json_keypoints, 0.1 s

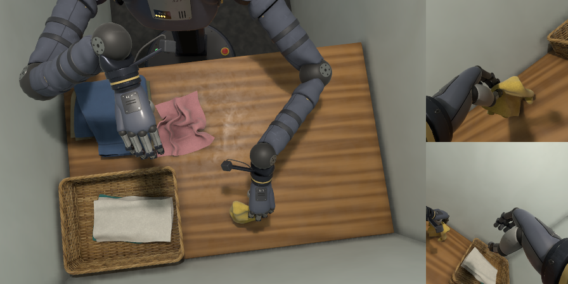R 537 7 482, 47 14 -87, 83 25 50, 40, tips 15 19 124, 21 74 126, 4 74 126, -12 75 122, -27 76 109. L 716 265 160, 30 1 -95, -95 -4 -30, 2, tips 19 -46 121, 23 -65 127, 4 -61 126, -13 -53 122, -28 -54 109. Base. Camera 604 134 1169, -10 0 -100, -2 100 0
{"right": {"points": [479.8, -10.4, 586.4, 511.9, -0.6, 467.4, 561.6, 14.5, 497.1], "thumb": [14.9, 19.4, 124.4], "index": [21.1, 74.2, 125.6], "middle": [4.3, 74.2, 125.6], "ring": [-12.5, 74.9, 121.6], "little": [-27.5, 76.4, 109.5]}, "left": {"points": [680.2, 263.1, 274.4, 705.6, 264.3, 156.6, 726.7, 265.0, 163.2], "thumb": [18.7, -45.7, 121.3], "index": [23.2, -64.9, 127.0], "middle": [4.1, -60.7, 126.3], "ring": [-12.5, -53.3, 121.7], "little": [-27.9, -54.1, 109.2]}, "base": [0.0, 0.0, 0.000]}

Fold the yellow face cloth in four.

{"right": {"points": [480.1, -10.7, 586.2, 512.2, -1.0, 467.2, 561.9, 14.1, 496.8], "thumb": [15.1, 18.7, 124.6], "index": [21.1, 74.4, 125.7], "middle": [4.3, 74.7, 125.8], "little": [-26.8, 76.2, 109.4]}, "left": {"points": [654.0, 261.5, 270.0, 679.5, 262.7, 152.3, 698.6, 263.4, 158.1], "thumb": [21.5, -78.2, 100.2], "index": [19.3, -34.0, 113.3], "middle": [4.6, -45.8, 119.3], "ring": [-12.4, -52.2, 121.3], "little": [-27.8, -54.5, 109.2]}, "base": [0.0, 0.0, 0.001]}
